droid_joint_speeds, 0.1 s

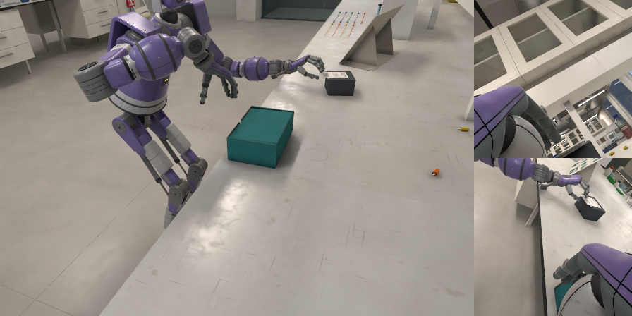R joints 93 81 -49 127 106 -73 -16, 387 -231 1039, -3 -6 -100, 47 88 -7, 96, tips 16 -12 123, 21 104 125, 4 106 126, -12 107 121. L joints 40 36 -7 94 -28 4 66, 652 288 980, 89 -19 -41, -40 9 -91, 22, tips 15 -28 125, 21 -65 125, 4 -65 126, -13 -66 121. Torso joints 412. Base. Camera 835 -1181 1479, -31 78 -55, 93 36 -2

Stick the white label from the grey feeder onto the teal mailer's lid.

[0.00, -0.01, 0.00, 0.00, -0.01, 0.00, 0.01, 0.00, 0.000, 0.000, 0.000, 0.000, 0.000, 0.000, 0.000, 0.000, 0.000, 0.000, 0.000, 0.000, 0.20, -0.06, -0.09, -0.23, 0.00, 0.07, -0.03, 0.78, 0.000, 0.000, 0.000, 0.000, 0.000, 0.000, 0.000, 0.000, 0.000, 0.000, 0.000, 0.000, 0.000, 0.000, 0.000, 0.00]
